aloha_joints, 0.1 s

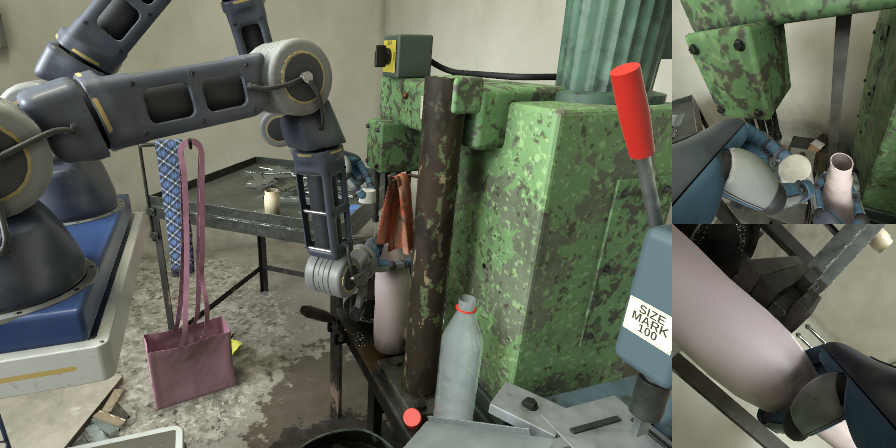R joints -19 74 -4 101 -21 -79 -79, 792 83 673, 98 0 -17, 0 100 0, 25, tips 12 21 103, 17 64 104, 3 51 105, -10 54 102. L joints -4 36 -11 129 -12 -38 67, 724 134 809, 42 -49 -77, -76 -65 0, 16, tips 15 -19 104, 12 -59 105, 5 -38 53, -9 -36 47. Torso joints 429. Camera 411 -675 1066, 28 89 -35, 96 -30 1
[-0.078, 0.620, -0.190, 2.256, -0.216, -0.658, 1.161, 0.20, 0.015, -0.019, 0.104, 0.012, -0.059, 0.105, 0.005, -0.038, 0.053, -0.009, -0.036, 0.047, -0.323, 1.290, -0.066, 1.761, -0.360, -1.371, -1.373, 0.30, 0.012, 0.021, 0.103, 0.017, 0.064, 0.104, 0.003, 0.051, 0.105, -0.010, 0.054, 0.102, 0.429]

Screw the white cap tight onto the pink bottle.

[-0.118, 0.610, -0.188, 2.239, -0.170, -0.628, 1.148, 0.02, 0.016, -0.046, 0.094, 0.017, -0.032, 0.095, 0.005, -0.038, 0.053, -0.009, -0.035, 0.047, -0.324, 1.290, -0.067, 1.762, -0.360, -1.372, -1.374, 0.12, 0.014, 0.043, 0.096, 0.017, 0.050, 0.102, 0.004, 0.043, 0.101, -0.010, 0.054, 0.102, 0.429]
